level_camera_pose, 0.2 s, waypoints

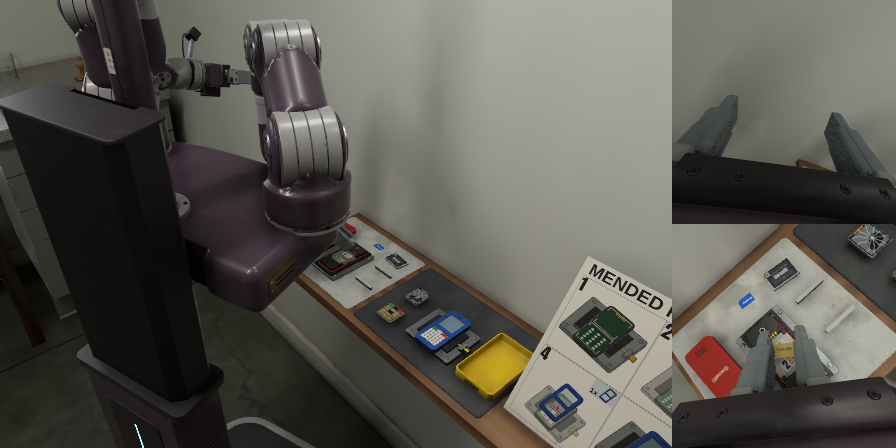R 19 753 1015, 62 78 6, 9 0 -100, 24. L -214 472 1281, 75 29 60, 66 -26 -70, 94. Base. Camera 821, 0 57 82, 100 0 0
R505688504562578506509500400024 L446618570575529560566474430094 B500500500

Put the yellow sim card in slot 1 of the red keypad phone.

R504688506558578523535501406014
